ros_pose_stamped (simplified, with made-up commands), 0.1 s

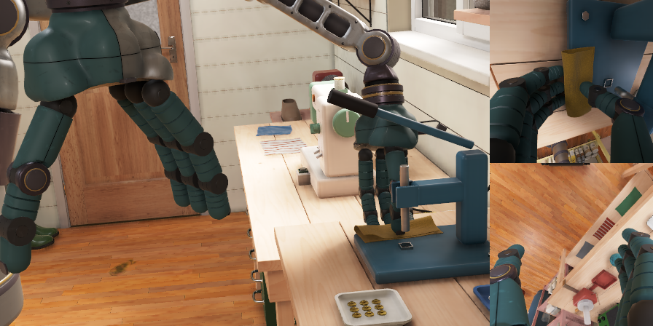R 739 59 1153, 0 0 -100, 0 100 0, 202, tips 0 -119 232, 37 116 235, 0 116 235, -37 116 235. L 551 764 901, 24 -19 -95, 77 -56 31, 31, tips 0 33 231, 37 -26 234, 0 -27 234, -37 -26 234. Camera 1432 -289 1411, -76 59 -26, 63 77 -8
right_pose: {position: {x: 0.7393, y: 0.0592, z: 1.1530}, orientation: {x: 0.000, y: -1.000, z: 0.001, w: 0.001}}
right_gripper: {position: 0.2017}
right_thumb: {thumb_x: 0.0000, thumb_y: -0.1190, thumb_z: 0.2321}
right_index: {index_x: 0.0368, index_y: 0.1164, index_z: 0.2347}
right_middle: {middle_x: 0.0000, middle_y: 0.1164, middle_z: 0.2347}
right_ring: {ring_x: -0.0368, ring_y: 0.1164, ring_z: 0.2347}
left_pose: {position: {x: 0.5509, y: 0.7642, z: 0.9011}, orientation: {x: 0.880, y: 0.448, z: 0.068, w: 0.140}}
left_gripper: {position: 0.0314}
left_thumb: {thumb_x: 0.0000, thumb_y: 0.0328, thumb_z: 0.2305}
left_index: {index_x: 0.0368, index_y: -0.0261, index_z: 0.2341}
left_middle: {middle_x: 0.0000, middle_y: -0.0270, middle_z: 0.2337}
left_ring: {ring_x: -0.0368, ring_y: -0.0260, ring_z: 0.2340}

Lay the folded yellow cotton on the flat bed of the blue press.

right_pose: {position: {x: 0.7392, y: 0.0592, z: 1.1530}, orientation: {x: 0.000, y: -1.000, z: 0.001, w: 0.001}}
left_pose: {position: {x: 0.5547, y: 0.7614, z: 0.9008}, orientation: {x: 0.880, y: 0.448, z: 0.068, w: 0.140}}
left_gripper: {position: 0.0303}
left_thumb: {thumb_x: 0.0000, thumb_y: 0.0296, thumb_z: 0.2300}
left_index: {index_x: 0.0369, index_y: -0.0231, index_z: 0.2341}
left_middle: {middle_x: 0.0000, middle_y: -0.0255, middle_z: 0.2336}
left_ring: {ring_x: -0.0369, ring_y: -0.0230, ring_z: 0.2340}
